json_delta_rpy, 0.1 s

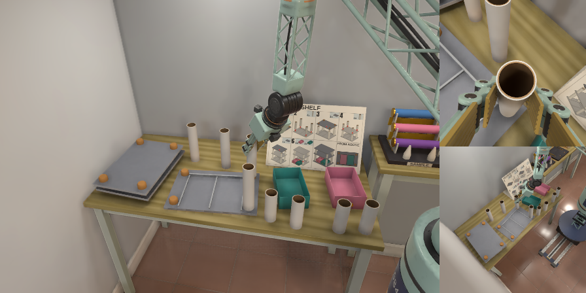R 568 -584 170, 38 -41 -83, -74 -68 0, 42. Base. Camera 417 496 876, 22 -82 -54, -97 -23 -5

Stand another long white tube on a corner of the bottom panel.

{"arm": {"position": {"x": 0.0, "y": -0.8, "z": -6.1}}}
